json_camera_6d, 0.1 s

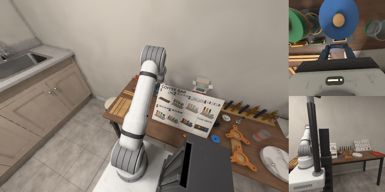R 134 -52 965, 2 64 77, 92 30 -27, 49. Base. Head -66 47. Camera 757, 0 -68 -73
{"arm": {"position": [0.134, -0.052, 0.965], "rotation": [0.401, -0.707, 0.583, 0.916, 0.299, -0.268], "gripper": 0.049}, "base": [0.000, 0.000, 0.000], "head": [-1.149, 0.820]}

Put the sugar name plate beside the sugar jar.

{"arm": {"position": [0.146, -0.037, 0.980], "rotation": [0.395, -0.710, 0.583, 0.919, 0.294, -0.265], "gripper": 0.039}, "base": [0.000, 0.000, 0.000], "head": [-1.148, 0.820]}
